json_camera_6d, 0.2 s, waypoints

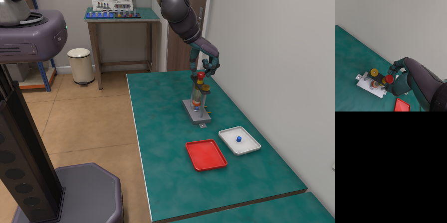R 116 -135 719, -5 81 59, 97 -10 22, 29, tips 15 26 124, 24 69 125, 6 69 125, -10 40 66, -21 39 60. Base. Camera 485, 5 -81 -59
{"arm": {"position": [0.116, -0.135, 0.719], "rotation": [-0.233, -0.582, 0.779, 0.971, -0.099, 0.217], "gripper": 0.029, "thumb": [0.015, 0.026, 0.124], "index": [0.024, 0.069, 0.125], "middle": [0.006, 0.069, 0.125], "ring": [-0.010, 0.040, 0.066], "little": [-0.021, 0.039, 0.060]}, "base": [0.000, 0.000, 0.000]}

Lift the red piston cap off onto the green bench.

{"arm": {"position": [0.116, -0.133, 0.720], "rotation": [-0.233, -0.581, 0.780, 0.971, -0.099, 0.216], "gripper": 0.023, "thumb": [0.015, 0.028, 0.124], "index": [0.024, 0.065, 0.125], "middle": [0.006, 0.065, 0.125], "ring": [-0.010, 0.040, 0.067], "little": [-0.020, 0.039, 0.060]}, "base": [0.000, 0.000, 0.000]}
